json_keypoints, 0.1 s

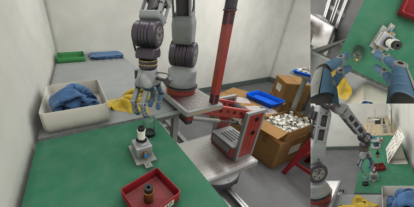R 591 255 127, 0 0 -100, 85 53 0, 55, tips 19 -36 147, 18 35 146, -18 36 146, -18 -36 146. Camera 798 779 433, -36 -81 -45, -92 40 1
{"arm": {"points": [590.9, 255.1, 247.3, 559.0, 235.5, 127.2, 623.2, 275.1, 127.5], "thumb": [18.6, -36.0, 146.9], "index": [18.4, 35.4, 146.3], "middle": [-18.4, 36.2, 146.2], "ring": [-18.4, -35.9, 146.2]}}

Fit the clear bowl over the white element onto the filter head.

{"arm": {"points": [583.0, 239.9, 244.3, 562.3, 207.3, 124.5, 603.5, 271.1, 124.2], "thumb": [18.7, -36.2, 146.9], "index": [18.4, 35.8, 145.9], "middle": [-18.4, 36.8, 146.2], "ring": [-18.4, -36.2, 146.2]}}
